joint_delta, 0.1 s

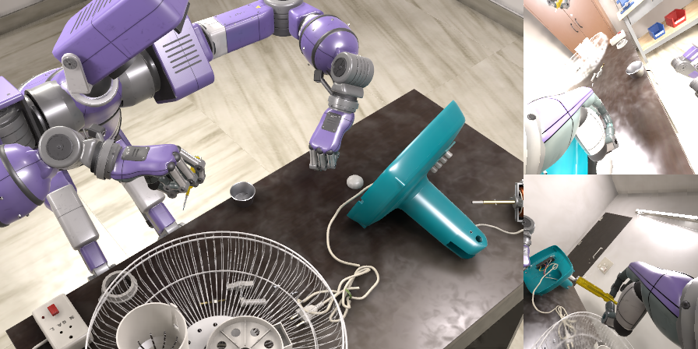R joints 143 53 -73 128 -116 48 -135, 519 -11 292, 48 39 -78, 52 60 61, 1, tips 19 34 106, 20 57 108, 6 45 63, -10 43 55. L joints -14 87 57 108 -60 69 119, 445 356 48, 9 0 -100, -34 94 -3, 0, tips 17 -36 106, 19 -54 108, 6 -43 69, -10 -41 61. Torso joints 213. Camera 1203 -368 1143, -55 40 -73, 61 79 -3

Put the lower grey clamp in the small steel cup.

R500500500500500500500499t500507497i500492495m500500500r500500500 L503511491547527508476501t500498499i501502499m500500499r500500500
